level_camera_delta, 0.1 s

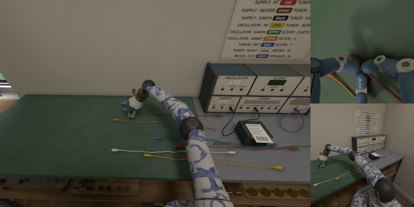R -173 609 658, -55 83 8, 82 56 -12, 6, tips 0 -13 131, 8 4 132, -10 4 132. Base. Head 1 39. Camera 619, 0 63 78, 100 0 0

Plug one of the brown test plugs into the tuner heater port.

R487468489501509501494t500502500i496499497m506498497 B500500500 E500501
